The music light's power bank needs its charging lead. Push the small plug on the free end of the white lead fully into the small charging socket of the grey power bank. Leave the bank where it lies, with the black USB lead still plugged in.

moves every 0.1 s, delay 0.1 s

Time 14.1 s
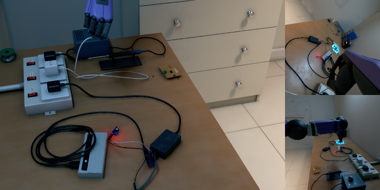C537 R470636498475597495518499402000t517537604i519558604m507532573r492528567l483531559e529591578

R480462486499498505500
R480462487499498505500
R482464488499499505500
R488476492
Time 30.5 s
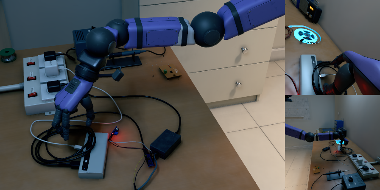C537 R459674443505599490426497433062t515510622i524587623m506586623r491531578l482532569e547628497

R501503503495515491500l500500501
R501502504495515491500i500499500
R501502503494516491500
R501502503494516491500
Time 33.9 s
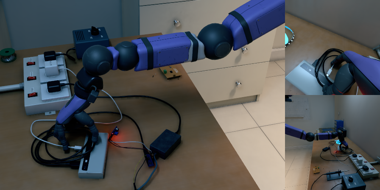C537 R459685441526595483403526496066t514507622i524587623m506588623r491531579l482532570e551631483

R502503496513500501500
R503503498510500502500t502500500
R503502499506500503500t503500500
hold
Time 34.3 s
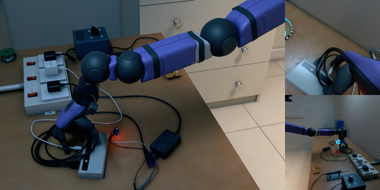C537 R460685440525597498403525500065t513508622i524587623m506588623r491531579l482532570e551622472

R502503500t503499500
hold
hold
Rt503498501
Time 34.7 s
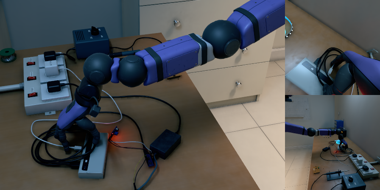C537 R461685440524597500403524501064t514509621i524587623m506588623r491531579l482532570e552622471

hold
hold
R503503500500500501500
R506503501500500502500
R508503500500500504500
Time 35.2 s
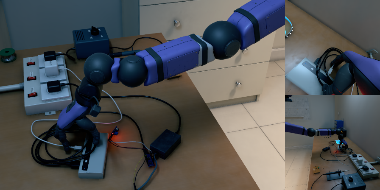C537 R461684440523597500403523501065t516508622i524587623m506588623r491531579l482532570e552623471

R507504500500500506500
R506507501501500506500t501498501
R506510502501500503500t501497501
R507514502
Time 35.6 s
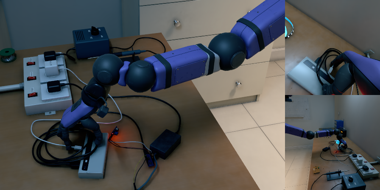C537 R462684441516599500401516501064t516509622i524587623m506588623r491531579l482532570e557631471

R507517503t500496501
R509520503
R510522503t499495501
R511523504
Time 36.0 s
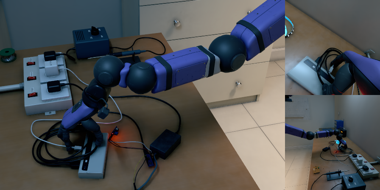C537 R462685441516599499401516501064t517509621i524587623m506588623r491531579l482532570e557633471

hold
Rt499494502
Rt498493502
hold
Rt497492502
Rt498494502i500499500m500498500
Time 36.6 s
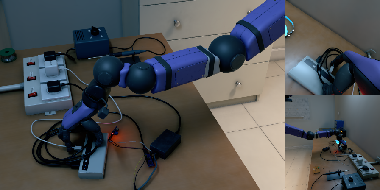C537 R463686441517599499401517501063t516509621i524587623m506588623r491531579l482532570e557633471

Rt498502501i500496500m500495500
Rt499503501i500496500
Ri500496500m500495500
Rt499502501i500496500m500496500
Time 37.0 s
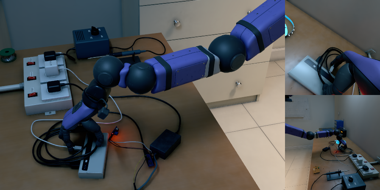C537 R463686440518598499402518501060t516510621i524584623m506584623r491531579l482532570e557633471

Rt499502501
Rt499499501i500499500m500499500r500500499
Rt499504500i500497500m500497499r500499498l501500499
Rt500509500i499494500m500494499r500499496l501499496
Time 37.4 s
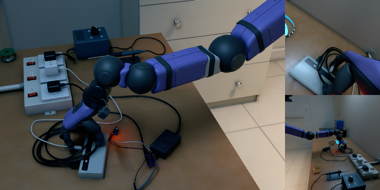C537 R463686440518598499402518501057t516511621i524583623m506583623r491531579l482532570e557633471

Rt500513499i499492500m500492499r500499496l502499496
Rm500492499r500499496l502499496
Rt500513499i499493500m500492499r500499496l502500496
Ri499493500r500499496l501499496
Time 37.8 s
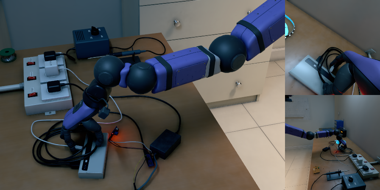C537 R463686440518598499402518500054t516512621i524581623m506580622r491530575l483531566e557633471

Rt500514499m500493499r500499496l501499496
Rt500514498i499493499m500493499r500499496l500499496
Rm500493499r500499496
Rt499502500i500501500m501502501r500500499l500501501
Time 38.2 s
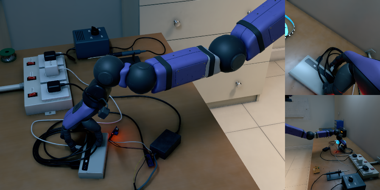C537 R463685440518598499402518501052t516512622i524579623m506578622r492529571l484530561e557633471

Rt499504499i500502500r500502507l499501508
hold
Rt498505500r500502506l499501506
Rm500500499l500501503
